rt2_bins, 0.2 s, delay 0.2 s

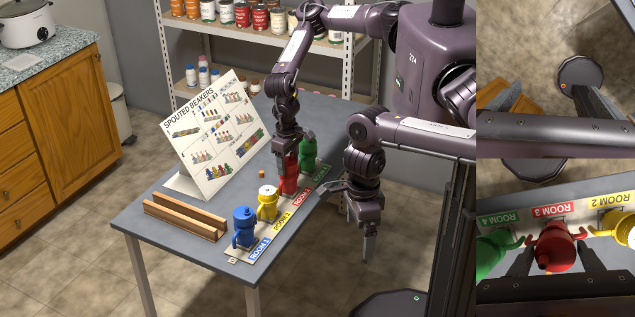R 402 -224 119, 0 0 -100, 70 72 -1, 69. L 342 311 299, 0 0 -100, 0 -100 0, 110. Base. Camera 656 1202 1183, -6 -81 -58, -99 12 -8

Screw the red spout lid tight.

0 128 128 128 128 127 204 96 128 128 128 128 128 128 0 128 128 128
